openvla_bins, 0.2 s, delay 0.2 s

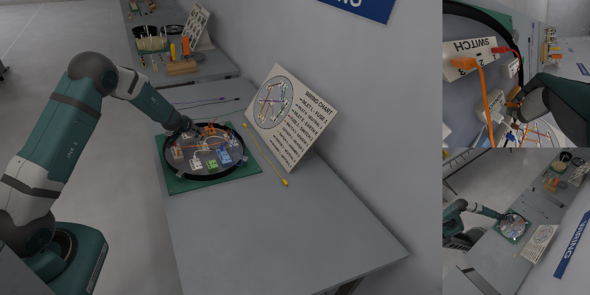R -80 -46 1118, 67 46 58, -33 -52 79, 1, tips 15 36 124, 16 58 125, 6 45 63. Base. Camera 766, 0 -76 -65

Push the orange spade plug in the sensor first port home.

128 131 130 129 128 128 0 128 128 128 128 128 128 128 128 128 128 128 128
